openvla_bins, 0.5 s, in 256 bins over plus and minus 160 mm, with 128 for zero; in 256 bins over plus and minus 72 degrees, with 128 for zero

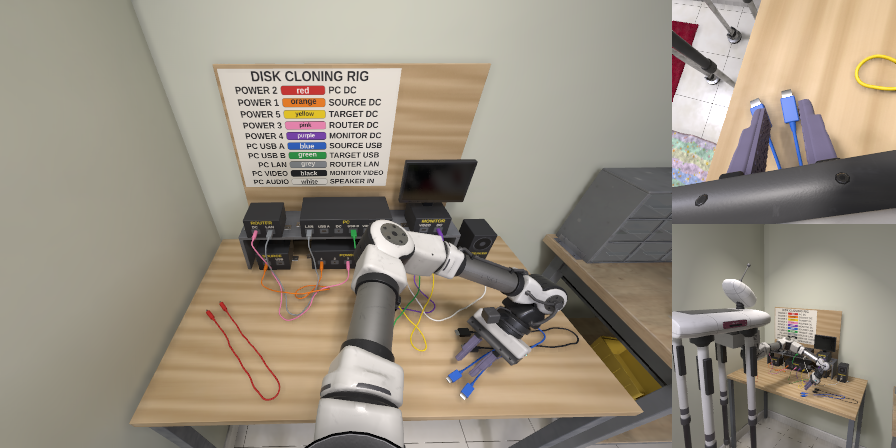R 306 323 581, -56 79 25, -45 -54 72, 28. Base. Camera 670, 0 -79 -61

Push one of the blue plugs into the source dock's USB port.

121 141 137 128 128 128 64 128 128 128
